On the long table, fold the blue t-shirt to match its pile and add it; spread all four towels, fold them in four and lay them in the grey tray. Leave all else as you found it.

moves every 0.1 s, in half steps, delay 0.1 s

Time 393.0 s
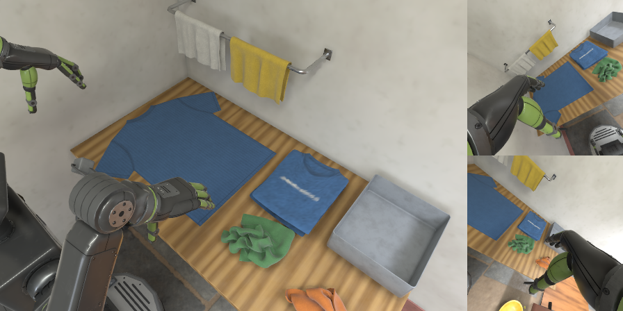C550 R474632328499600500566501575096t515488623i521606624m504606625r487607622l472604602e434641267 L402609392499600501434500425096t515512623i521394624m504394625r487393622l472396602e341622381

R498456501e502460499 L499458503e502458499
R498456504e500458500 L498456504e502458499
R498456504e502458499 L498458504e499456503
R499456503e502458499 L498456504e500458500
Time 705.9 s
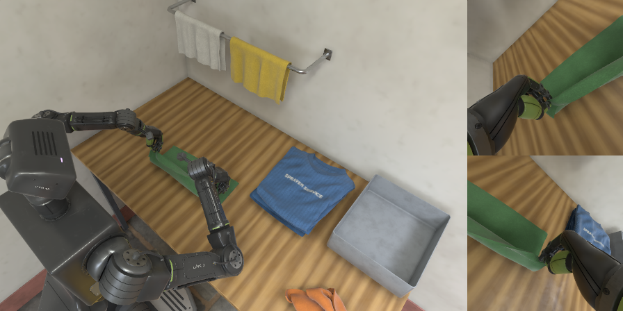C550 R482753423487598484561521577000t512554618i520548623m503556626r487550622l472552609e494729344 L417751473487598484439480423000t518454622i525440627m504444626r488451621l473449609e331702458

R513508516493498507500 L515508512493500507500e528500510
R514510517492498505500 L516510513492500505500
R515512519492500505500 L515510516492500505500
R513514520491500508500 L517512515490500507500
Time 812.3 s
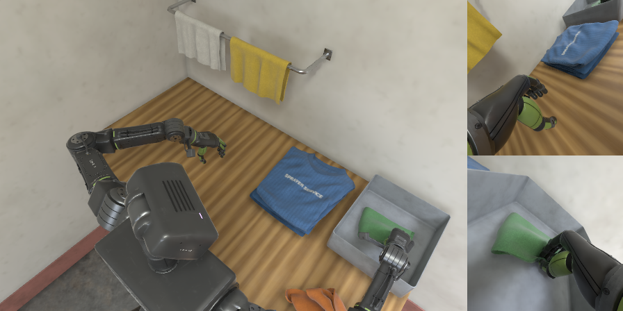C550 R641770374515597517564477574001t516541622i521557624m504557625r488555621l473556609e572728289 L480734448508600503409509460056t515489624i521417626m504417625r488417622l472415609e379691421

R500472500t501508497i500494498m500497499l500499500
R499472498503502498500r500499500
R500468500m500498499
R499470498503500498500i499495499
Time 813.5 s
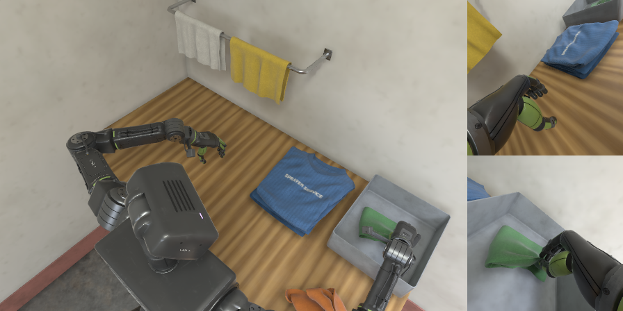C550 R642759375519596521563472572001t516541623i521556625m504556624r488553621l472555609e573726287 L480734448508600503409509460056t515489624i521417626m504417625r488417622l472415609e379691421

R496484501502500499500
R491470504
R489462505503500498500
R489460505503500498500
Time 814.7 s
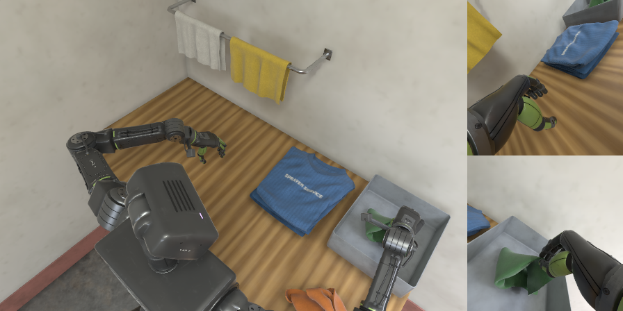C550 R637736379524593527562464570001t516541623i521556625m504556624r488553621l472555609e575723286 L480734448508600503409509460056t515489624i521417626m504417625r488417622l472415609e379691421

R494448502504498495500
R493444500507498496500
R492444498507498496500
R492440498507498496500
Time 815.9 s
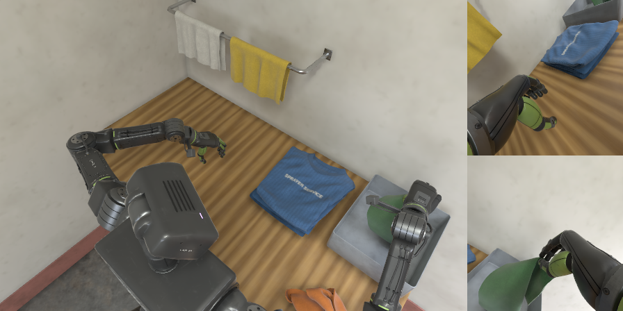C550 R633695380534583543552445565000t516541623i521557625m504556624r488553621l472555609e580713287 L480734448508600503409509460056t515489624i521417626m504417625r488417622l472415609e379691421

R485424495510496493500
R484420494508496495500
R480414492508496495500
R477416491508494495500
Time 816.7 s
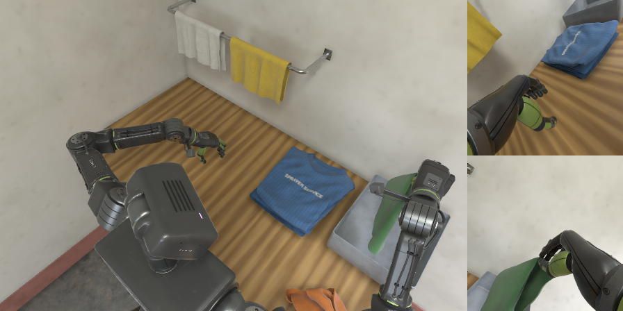C550 R628673379537577551546437562000t516541623i521557625m504556624r488553621l472555609e584705290 L480734448508600503409509460056t515489624i521417626m504417625r488417622l472415609e379691421

hold
hold
R485464495502498496500
R472432490506496494500
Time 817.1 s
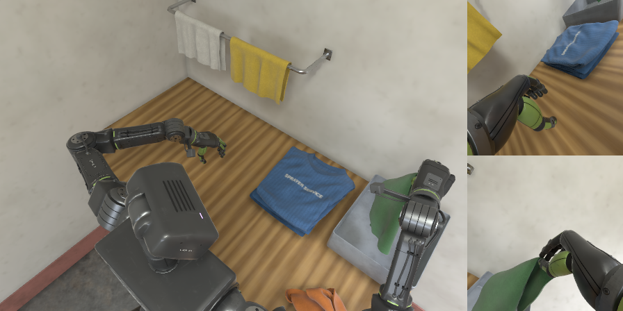C550 R627670379537577552545436562000t516541623i521557625m504556624r488553621l472555609e584704290 L480734448508600503409509460056t515489624i521417626m504417625r488417622l472415609e379691421

R465428487507494493500
R465444490508494495500e505482497
R465464490508496495500
R463482491507496496500
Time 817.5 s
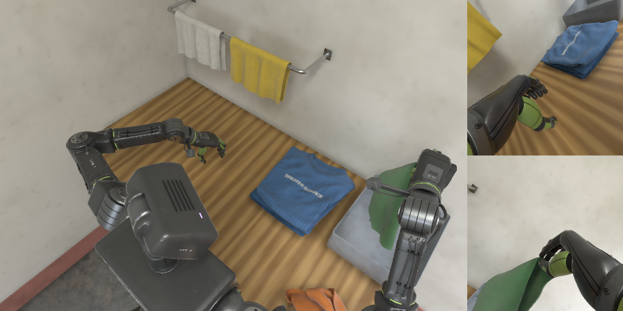C550 R619658378539571558539430560000t516541623i521557625m504556624r488553621l472555609e585700290 L480734448508600503409509460056t515489624i521417626m504417625r488417622l472415609e379690421

R462494494503496498500
R459498496500496500500
R455498496500496500500
R448498498500496500500
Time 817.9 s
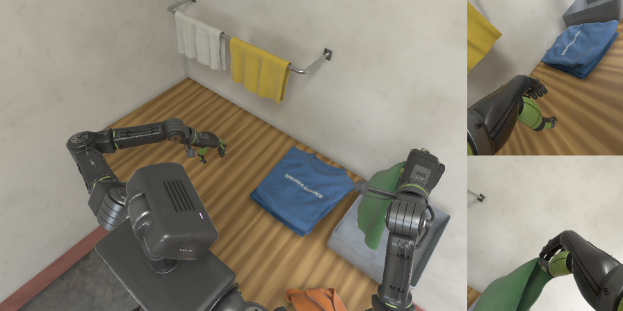C550 R610657377538571560537429560000t516541623i521557625m504556624r488553621l472555609e585701289 L480734448508600503409509460056t515489624i521417626m504417625r488417622l472415609e379691421

R448498501500496500500
R446500502500496500500
R446500502501496502500
R445498503501496502500
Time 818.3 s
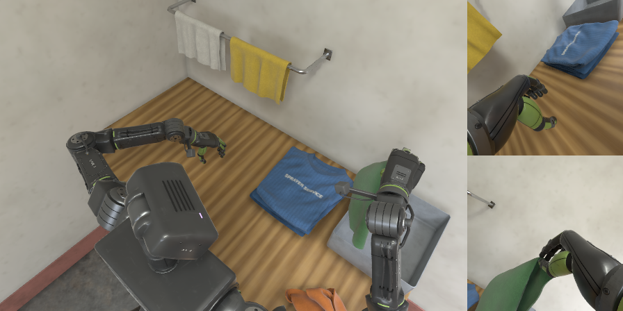C550 R600657378536571561536429561000t516541623i521557625m504556624r488553621l472555609e584702291 L480734448508600503409509460056t515489624i521417626m504417625r488417622l472415609e379691421

R443498504500496500500
R443498504
R445498503500496500500
R443498504
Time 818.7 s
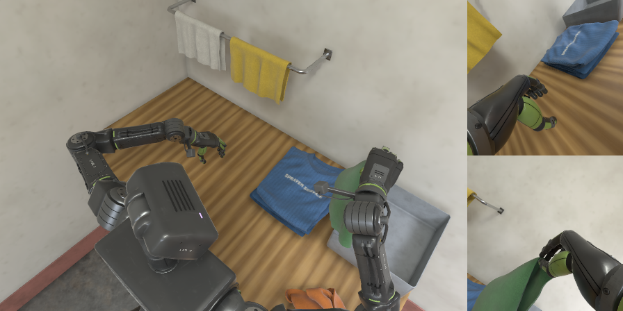C550 R586657380534570562534429562000t516541623i521557625m504556624r488553621l472555609e584702295 L480734448508600503409509460056t515489624i521417626m504417625r488417622l472415609e379691421

R445498503498496501500
R446498505
R447498503500498500500
R446498505500496500500
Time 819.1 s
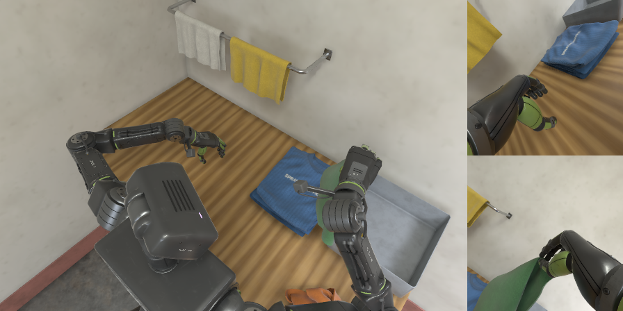C550 R574657381533571562533429563000t516541623i521557625m504556624r488553621l472555609e584700301 L480734448508600503409509460056t515489624i521417626m504417625r488417622l472415609e379691421

R447498503
R450498504500498500500
R450498504500498500500
R450498504500498500500
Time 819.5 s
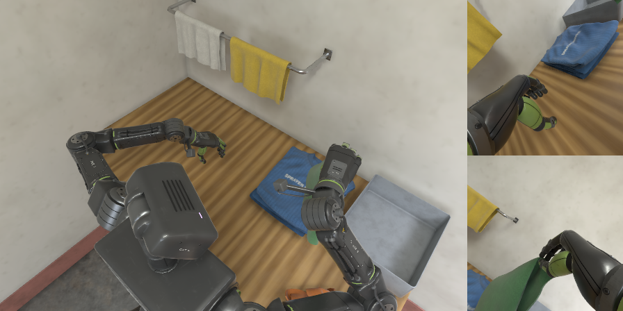C550 R563657383532571563532430563000t516541623i521557625m504556624r488553621l472555609e582697308 L480734448508600503409509460056t515489624i521417626m504417625r488417622l472415609e379691421

R450498504500498500500
R453498502500498500500
R469498501
hold
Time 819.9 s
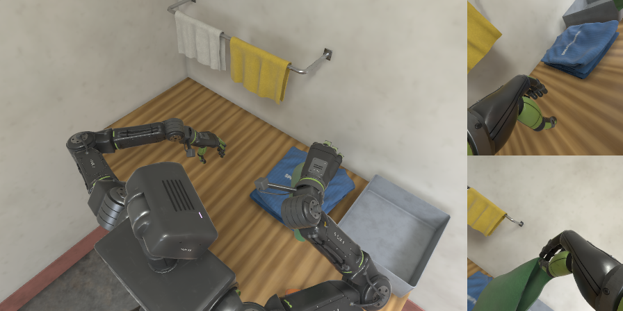C550 R555657384532571563531429564000t516541623i521557625m504556624r488553621l472555609e580694315 L480735448508600503409509460056t515489624i521417626m504417625r488417622l472415609e379691421

hold
hold
hold
R499498496
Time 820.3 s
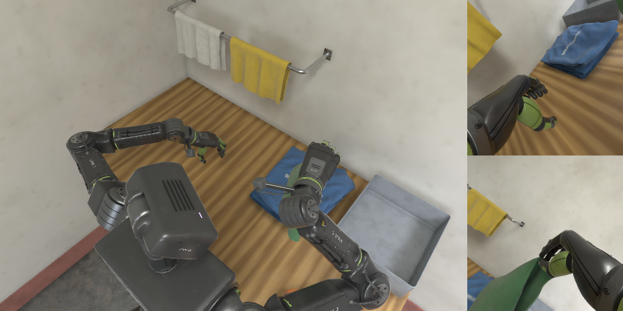C550 R555657384532571563531430564000t516541623i521557625m504556624r488553621l472555609e580694315 L480734448508600503409509460056t515489624i521417626m504417625r488417622l472415609e379691421

hold
hold
hold
hold
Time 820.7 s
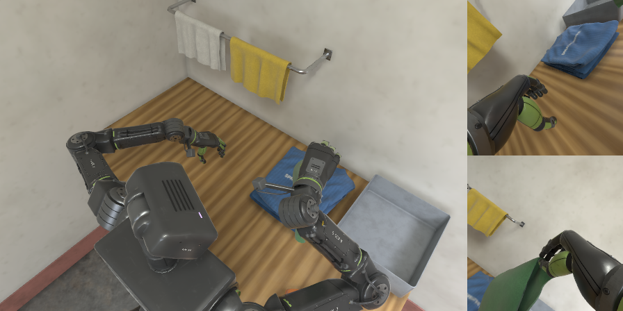C550 R555657384532571563531430564000t516541623i521557625m504556624r488553621l472555609e580694315 L480735448508600503409509460056t515489624i521417626m504417625r488417622l472415609e379691421

hold
hold
hold
hold
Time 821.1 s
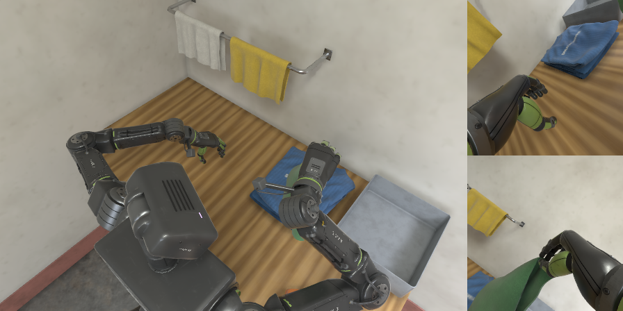C550 R555657384532571563531430564000t516541623i521557625m504556624r488553621l472555609e580694315 L480735448508600503409509460056t515489624i521417626m504417625r488417622l472415609e379691421

hold
hold
hold
hold
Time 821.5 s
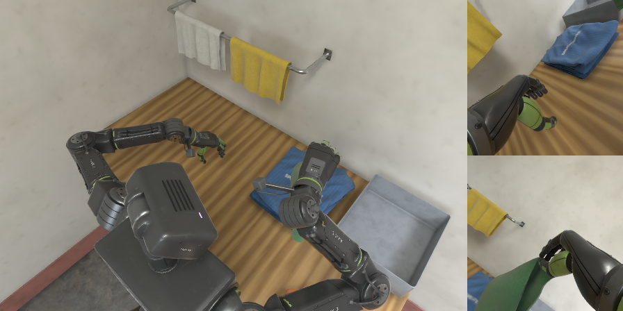C550 R555657384532571563531430564000t516541623i521557625m504556624r488553621l472555609e580694315 L480735448508600503409509460056t515489624i521417626m504417625r488417622l472415609e379691421

Le504518499
Le505534497
Le507540496
Le509538496
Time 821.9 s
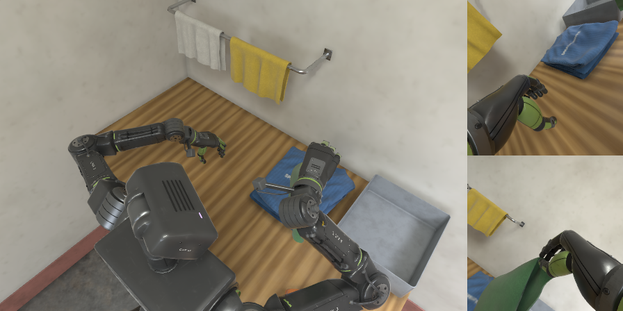C550 R555657384532571563531430564000t516541623i521557625m504556624r488553621l472555609e580694315 L480734448508600503409509460056t515489624i521417626m504417625r488417622l472415609e380696420

Le510548493
Le516554492
L502498496e521560491
Le527566490
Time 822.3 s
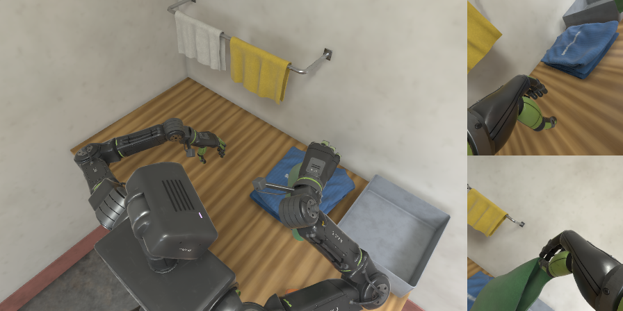C550 R555657384532571563531429564000t516541623i521557625m504556624r488553621l472555609e580694315 L480734448508600503409509460056t515489624i521417626m504417625r488417622l472415609e383707418

Le532570486
Le537570483
Le543570482
L499498496501502502500e547566481
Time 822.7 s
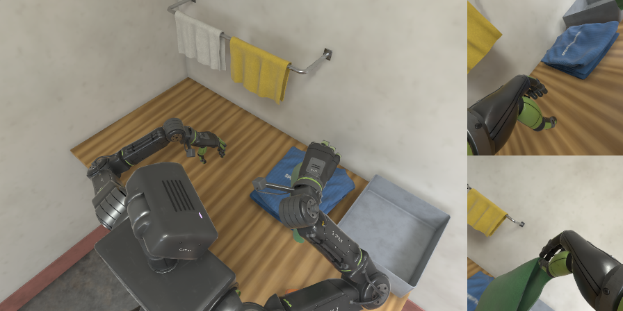C550 R555657384532571563531430564000t516541623i521557625m504556624r488553621l472555609e580694315 L480734448508600503409509459056t515489624i521417626m504417625r488417622l472415609e390722415

Le533540488
hold
hold
hold
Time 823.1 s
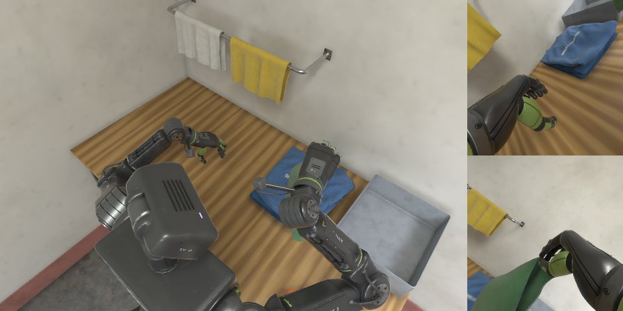C550 R555657384532571563531430564000t516541623i521557625m504556624r488553621l472555609e580694315 L480735448508600503409508460056t515489624i521417626m504417625r488417622l472415609e394727413

hold
hold
hold
hold
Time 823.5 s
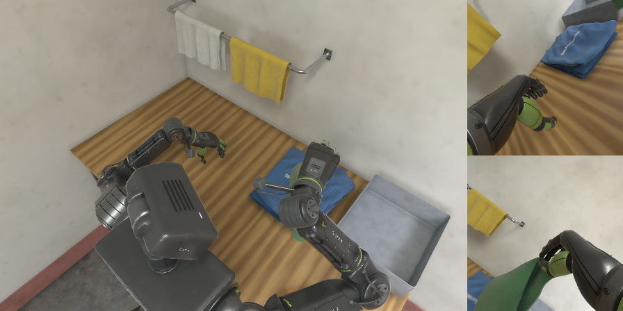C550 R555657384532571563531430564000t516541623i521557625m504556624r488553621l472555609e580694315 L480735448508600503409508460056t515489624i521417626m504417625r488417622l472415609e394727413

hold
hold
hold
hold
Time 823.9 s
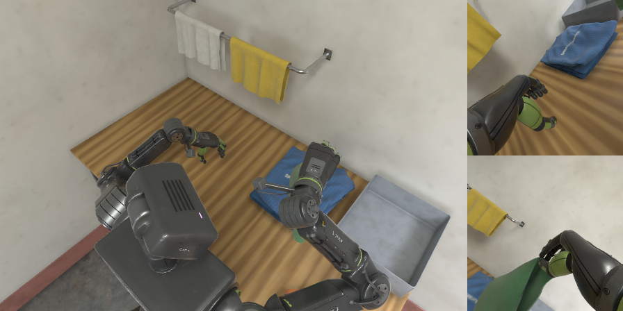C550 R555657384532571563531430564000t516541623i521557625m504556624r488553621l472555609e580694315 L480735448508600503409508460056t515489624i521417626m504417625r488417622l472415609e394727413

hold
hold
hold
hold
